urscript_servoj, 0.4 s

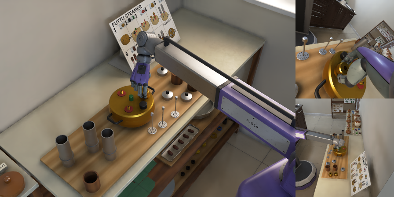R joints -10 87 313 30 -110 -124, 737 204 124, 0 1 -100, -75 66 0, 34, tips 15 20 121, 24 69 123, 7 71 122, -8 31 75, -17 31 66. Torso joints 700. Base. Camera -201 689 1148, 62 -33 -71, -48 -88 -1
servoj([-0.1767, 1.5257, 0.313, 0.5305, -1.9130, -2.1610])
rq_move(161)
set_thumb([0.015, 0.020, 0.121])
set_index([0.024, 0.069, 0.123])
set_middle([0.007, 0.071, 0.122])
set_ring([-0.008, 0.031, 0.075])
set_little([-0.017, 0.031, 0.066])
set_torso([0.700])
set_base([0.000, 0.000, 0.0000])

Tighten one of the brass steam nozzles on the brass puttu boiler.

servoj([-0.1274, 1.5162, 0.228, 0.6494, -1.4449, -1.4958])
rq_move(201)
set_thumb([0.018, 0.051, 0.110])
set_index([0.021, 0.050, 0.118])
set_middle([0.005, 0.052, 0.116])
set_ring([-0.008, 0.029, 0.068])
set_little([-0.017, 0.030, 0.059])
set_base([0.000, 0.000, -0.0004])
